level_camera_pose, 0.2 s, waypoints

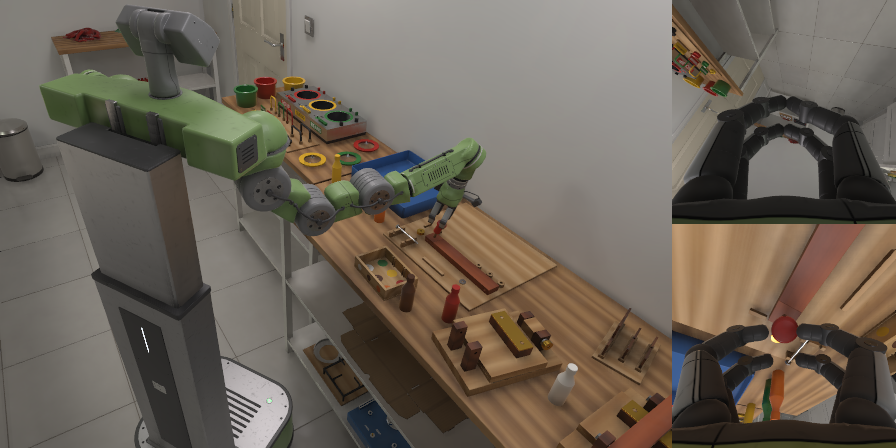R 359 863 1208, -14 98 11, -49 3 -87, 27, tips 18 -22 131, 18 21 131, -18 20 131, -18 -20 131. L -683 698 1518, -3 71 71, -85 35 -39, 0, tips 18 9 142, 18 -5 144, -18 -6 142, -18 7 142. Base. Camera 961, 2 59 80, 100 -4 0
R590716552486598511451503413027t500500500i500500500m500500500r500500500 L329675630497571571415535461000t500500500i500500500m500500500r500500500 B500500500

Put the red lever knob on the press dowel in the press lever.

R592716550477596518450504413014t500506500i500492500m500492500r500508500 L329675630497571570415535461000t501468476i500542460m500542462r500458462
